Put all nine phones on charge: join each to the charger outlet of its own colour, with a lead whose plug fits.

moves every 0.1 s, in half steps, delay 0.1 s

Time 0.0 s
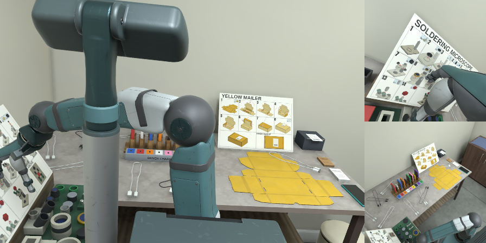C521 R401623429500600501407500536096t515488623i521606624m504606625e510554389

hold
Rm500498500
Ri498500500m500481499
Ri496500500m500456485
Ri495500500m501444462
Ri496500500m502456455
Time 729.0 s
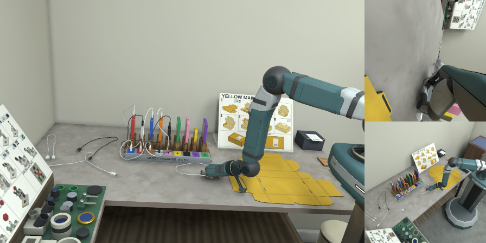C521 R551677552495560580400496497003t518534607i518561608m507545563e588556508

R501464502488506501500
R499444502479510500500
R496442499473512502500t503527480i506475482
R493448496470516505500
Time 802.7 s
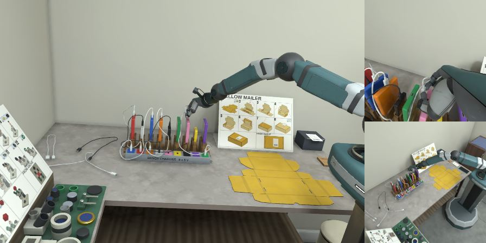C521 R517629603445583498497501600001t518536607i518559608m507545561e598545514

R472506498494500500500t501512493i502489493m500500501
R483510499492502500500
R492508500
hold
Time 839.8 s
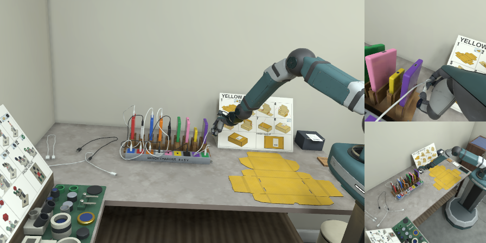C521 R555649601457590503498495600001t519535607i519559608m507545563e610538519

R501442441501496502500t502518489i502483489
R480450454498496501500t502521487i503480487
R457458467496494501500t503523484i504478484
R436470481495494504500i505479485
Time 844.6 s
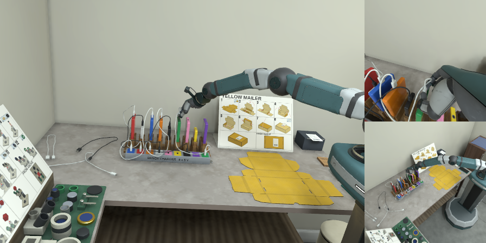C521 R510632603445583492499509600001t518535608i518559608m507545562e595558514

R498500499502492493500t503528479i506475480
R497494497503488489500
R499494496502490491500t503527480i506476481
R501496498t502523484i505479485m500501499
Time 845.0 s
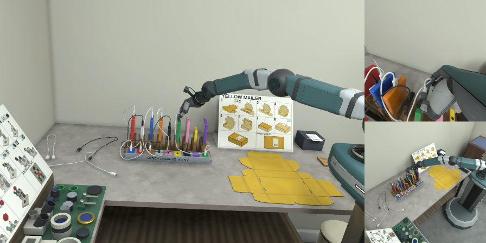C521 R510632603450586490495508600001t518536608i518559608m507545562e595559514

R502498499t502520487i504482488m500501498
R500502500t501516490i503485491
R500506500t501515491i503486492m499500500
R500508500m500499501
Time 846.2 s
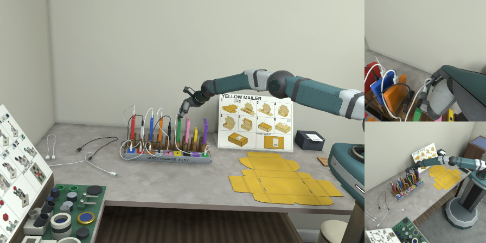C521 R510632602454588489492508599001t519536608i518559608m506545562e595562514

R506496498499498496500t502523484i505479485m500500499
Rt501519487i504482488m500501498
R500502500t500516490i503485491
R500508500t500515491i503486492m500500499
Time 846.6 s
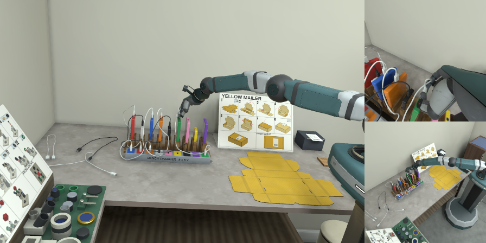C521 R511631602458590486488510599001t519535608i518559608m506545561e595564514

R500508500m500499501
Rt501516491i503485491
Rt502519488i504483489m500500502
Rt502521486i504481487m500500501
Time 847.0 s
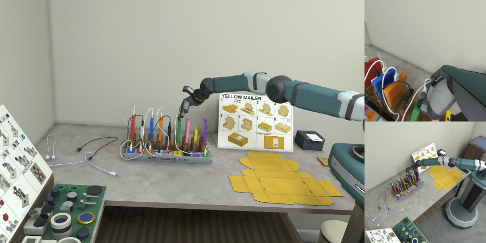C521 R511632602458590487488509599001t518535607i518559608m507545561e595565514

Rt502524484i505479485
Rt503527480i506476481
R496506499t503528479i506475480
R493506498
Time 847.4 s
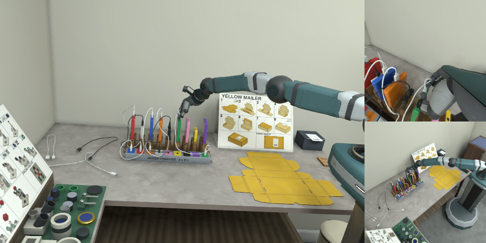C521 R511632602458590487488509599001t518535607i518559608m506545562e595565514

hold
hold
hold
R496506499
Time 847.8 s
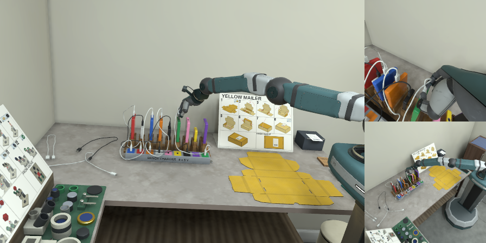C521 R510632602458590486488509599001t518536608i518559608m506545562e595566514

R494506500
hold
R498506499500500500500
hold
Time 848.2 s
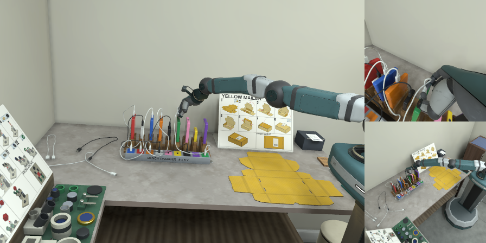C521 R510632602458590486488510599001t518536608i518559608m506545562e594569514

hold
R500502500
R500498500501502502500
R501494502502504508500
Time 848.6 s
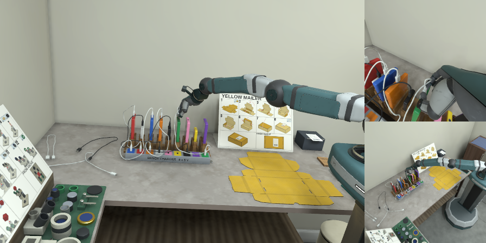C521 R510632602458590487488509599001t518536608i518559608m506545562e594568514

R502492501506508513500t502525482i505477483
R506494500508512521500t501521485i504480486m500501498
R506498500509512524500t501518489i504484490
R506500500506508515500t500514491i502486492m500500499
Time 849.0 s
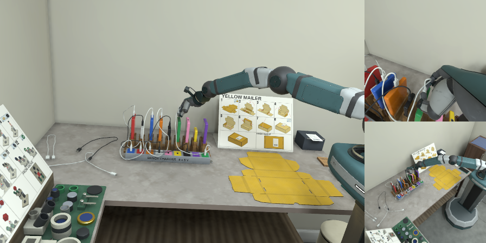C521 R510631603447584494494504600001t518536608i519559608m506546561e595556514

R502502499
R500502500
hold
Rt504513493i496488492m500500501
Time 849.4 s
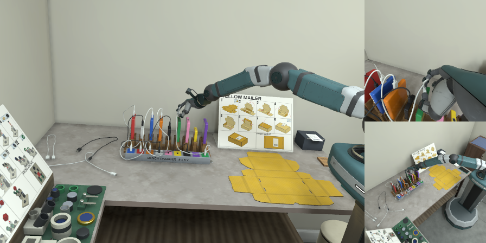C521 R510631603443582497496501600000t514537606i525557608m507545561e595553514

hold
hold
Rt507512493i497487491m500500501
hold
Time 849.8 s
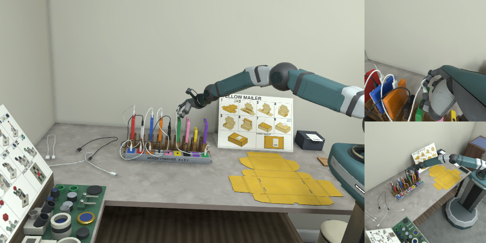C521 R510631603443582497496502600000t514537606i524558609m506545562e595553514

hold
hold
Ri503487492
hold
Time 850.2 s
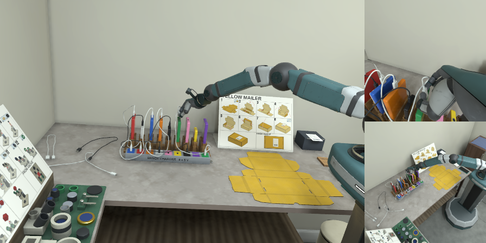C521 R510631603443582497496502600002t519535607i518558608m506545562e595553514

hold
R500496500
R500494500t501513494i502490495
R500488500t501510495i502492496
R500486500t501509496i501494497
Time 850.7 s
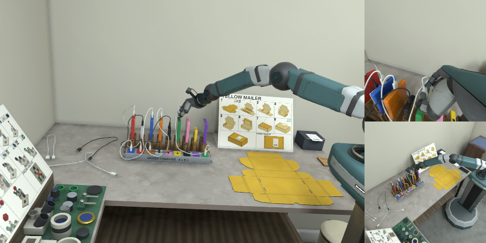C521 R510630603443582497496502600002t519535607i518558608m506545562e596553514

R500490500t501507497i501495497
hold
Rt500506498i500496498
Rt500505497m500499502
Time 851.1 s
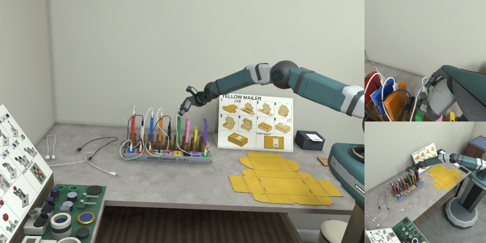C521 R510628603443582497496502600002t519535608i519558608m506545562e596551514

hold
R504500499t500504498i500497499m500499503
R521502502502502499500m500499503
R542504502504502499500
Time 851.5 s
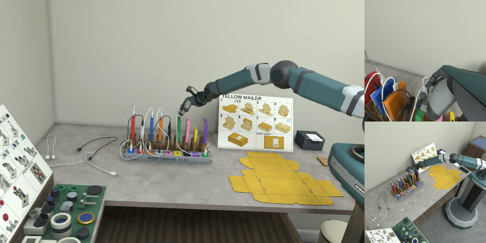C521 R511629603443582497497502600001t518535607i518558608m506544564e596551514

R552504501506502498500m500500502
R551504502506502498500
R548508500504502499500m500500501
R546514499504502499500
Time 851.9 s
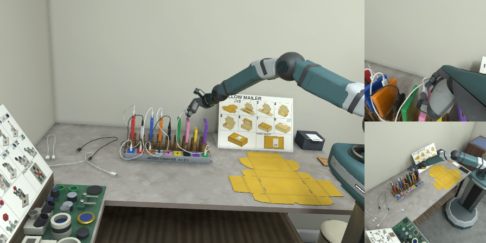C521 R521629603444583501498498600001t518535607i518559609m506544567e600543514

R529526500
R511536501
R500536500
R496528501
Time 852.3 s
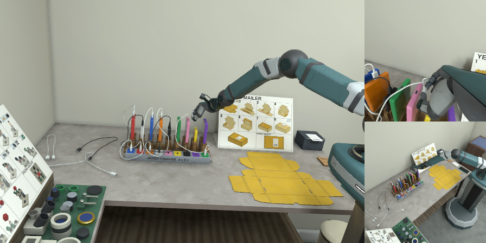C521 R527635603444583503499496600001t518535607i518559609m506544567e601542515

R492512500
R491504498
R494500500
hold
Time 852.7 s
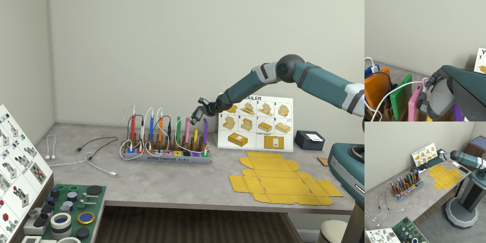C521 R526639603444583502499496600001t518535607i518559609m506544568e600546516

hold
hold
R498500499501502504500
R496500499500504508500i501496498
R494500500501498498500
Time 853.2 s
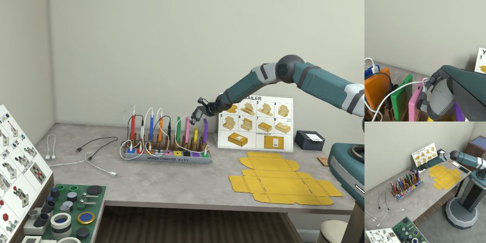C521 R525639603443582503499496600001t518535607i518559609m506544568e600546516

R494498500500490487500
R496498499500496494500t502505498m500500499
R496500499500504506500
Rt503506497i501495497m500501498
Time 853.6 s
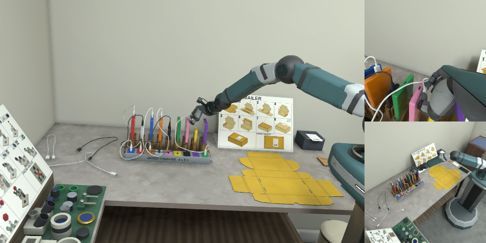C521 R525638603445584502497496600001t517535607i518559608m506544567e600547516

R498500501500500500500t503507497i501494497m500501498
Rm500500497
R496500501t503508497i501493497m500501497
hold
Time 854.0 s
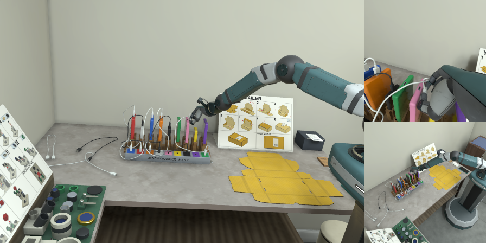C521 R525638603444583503498496600001t517535607i519559608m507544565e600547516

hold
hold
hold
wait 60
R496500501502494491500
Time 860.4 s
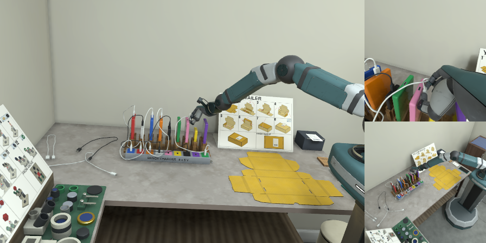C521 R525638603444582503498496600002t516535607i518559608m507545563e600547516

R496500501501488483500
R496502501501486481500
R496502499502486485500
R498502499502492491500
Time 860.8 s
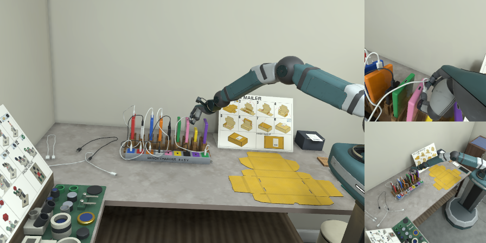C521 R525638603453588499490496599002t517535607i518559608m507545563e600548516

R498502499501496496500
hold
hold
R502498499499502502500t503508496i501493496
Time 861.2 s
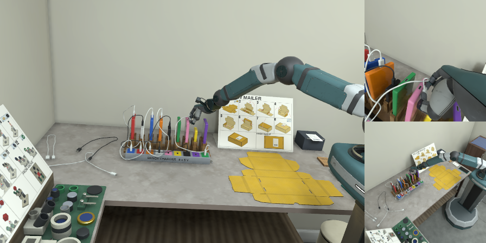C521 R525638603455589499487495599002t518535607i518559608m507545563e600548516

R508490500498506507500
R508466500498512515500
R503446495497514520500t501508497i501494497
R488456474497506509500t500506497i501496498
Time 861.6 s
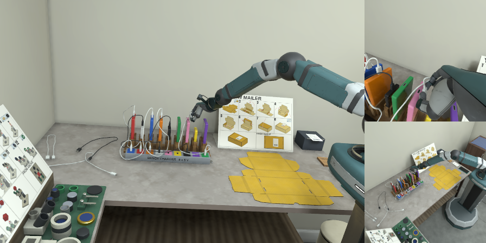C521 R526633603448586501495495600002t520535607i518558608m507545563e600544515

R475478451495494497500t499505498m500499501
R467492439493488492500m500499502
R465496437493488492500
R454498451495486491500m500500502
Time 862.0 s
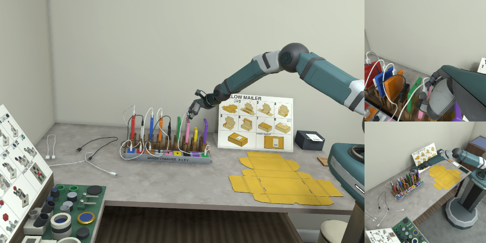C521 R520629593449586496491500600001t518535607i519559608m507544564e599536511

R443500469495486491500
R439502491
R446502514498498501500
R468502541500506508500t501506497
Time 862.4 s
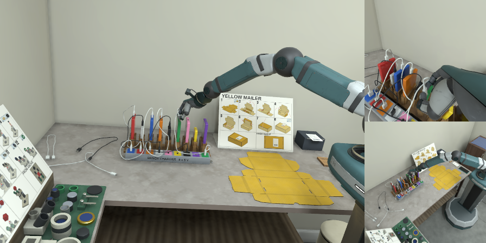C521 R509629588454588489483503599001t518535607i519559608m507545565e594540509

R490504559504512513500t501505497
R500506558504512513500t501506497
R503510545503510512500i501494498m500500499
R504516528504506507500i500495498
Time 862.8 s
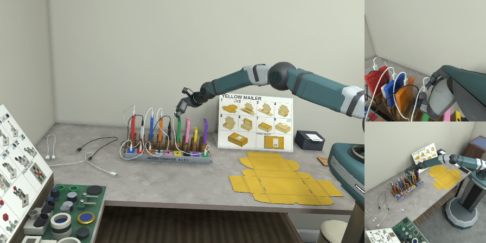C521 R506630599446584494490500600001t519535607i519559608m507545566e593552512

R504520513t500505498i500496499
R501514504
Ri501496498m500500501
hold
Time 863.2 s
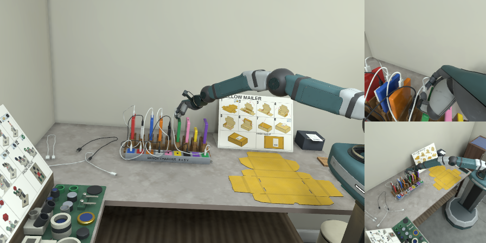C521 R506633602445583497492499600001t518535607i518559609m507545565e594558513

hold
R506498500
R511498501500502500500
R511498501
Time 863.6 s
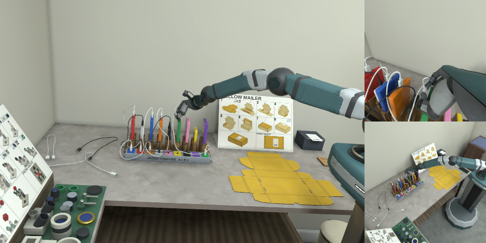C521 R507633602445583497492499600001t518535607i518559608m507545566e594557513

R509500502
R506500500
hold
hold
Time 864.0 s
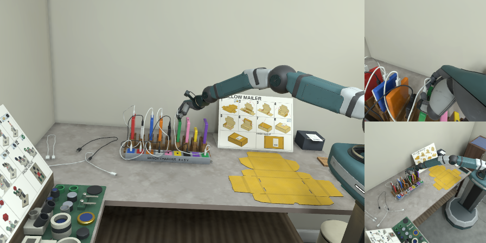C521 R509633602444583497493499600001t518535607i518559608m507545566e595555514

hold
R502500501
R504500501
hold
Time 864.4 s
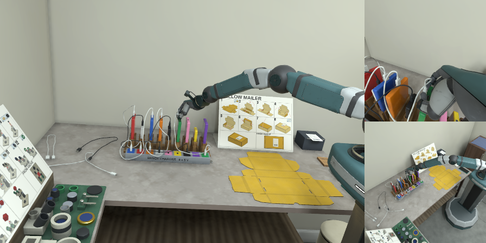C521 R509633602445583497493499600001t518535607i518559608m507545566e595555514

hold
hold
Rt501507496i501494497
Rt501510495i501492496
Rm500500498
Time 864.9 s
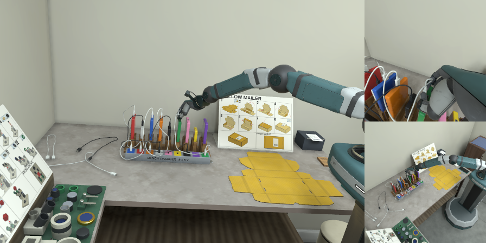C521 R509633602445583497493499600001t518535607i518559608m507545566e595555514

hold
hold
R500498500
R496498499
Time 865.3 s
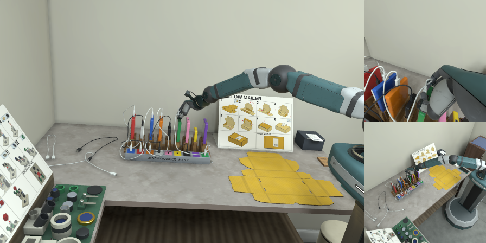C521 R509633602445583497493499600001t518535607i518559608m507545564e595555514

R494496500
R496492499
R498488501
hold
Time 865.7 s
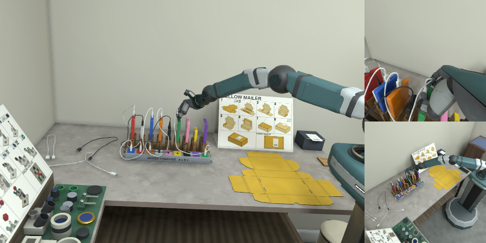C521 R508632602444583497493499600001t518535607i518559608m507545564e595555513

hold
hold
R509500502502500501500
R517502501
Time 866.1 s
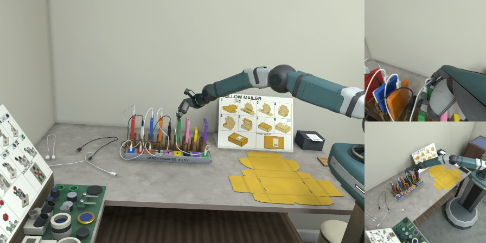C521 R508631603444583497493499600001t518535607i518559608m507545564e595555513

R513504500
R504506501500500500500
R500508500
R500508500
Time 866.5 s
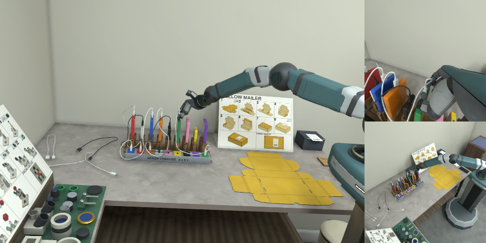C521 R510632603444583498493497600001t518535607i518559608m507545564e595553514

hold
Rt501512494i502490495m500501499
R500504500t501513493i502488494
Rt502515491i503487492
Rt502518490i503485491
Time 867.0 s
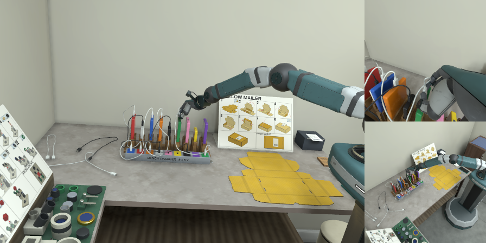C521 R510632603444583498493497600002t518535607i518559608m507545563e595554514

R502506499501502502500t502519488i504483489
R504508501
hold
R502510499499500498500i504483490
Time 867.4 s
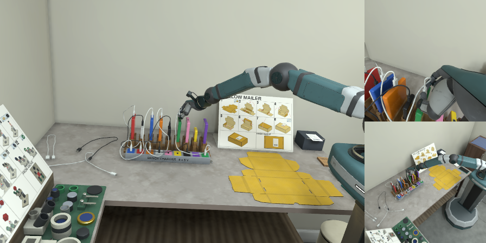C521 R511633603443582499494497600002t519535607i518559608m507546563e596553514

R502510499
R502512499499502502500
R500512500498502501500
R500510500
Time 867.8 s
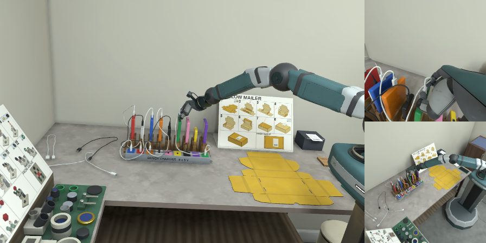C521 R511633603443582499494497600001t520536607i518559608m507546563e596553514

hold
hold
hold
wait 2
R499510498501500502500
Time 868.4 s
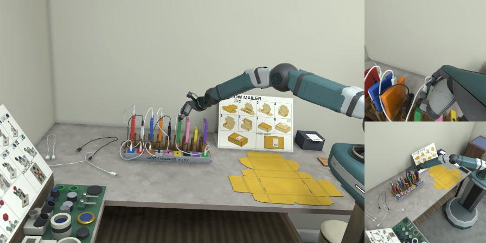C521 R511633603443582499494497600001t520535607i518559608m507546563e596554514

R499512498
R500516500499500498500
R498518501498498494500
R498518501t499518490i504483489
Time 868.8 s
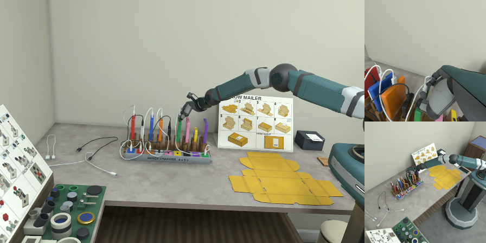C521 R511634603443582499494497600001t520536607i518559608m507546563e596554514

R499514498499502502500
R502516499499502502500
R500516500499498498500
hold
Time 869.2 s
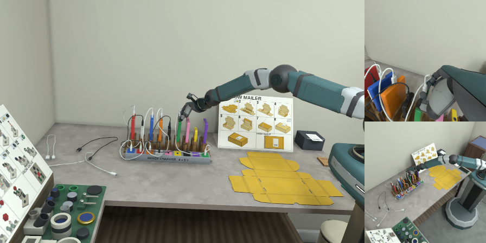C521 R511635603443582499494497600001t520536607i518559608m507546563e595555514

R499512498498500501500
hold
hold
R499506498
R499502498
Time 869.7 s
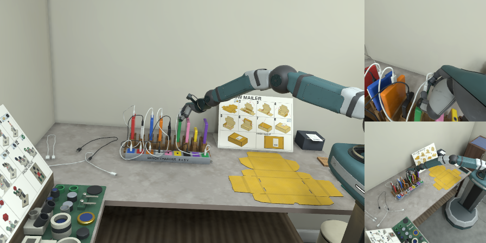C521 R511636603443582499494497600000t519537606i518559608m507546563e595555514

R499498498
R501494498500500500500
Rt500514492i504484490
Rt499510495i503487493m500500499
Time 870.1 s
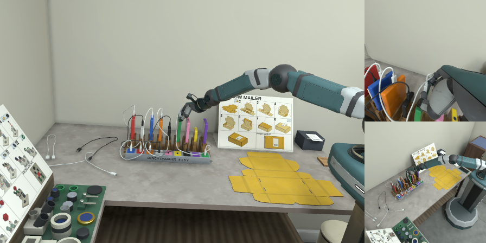C521 R511635603443582499494497600000t519537606i518559608m507546563e595554514

R500496500
Rt499512494i502486492
Rt501509496i497491494
Rt503507497i495492495
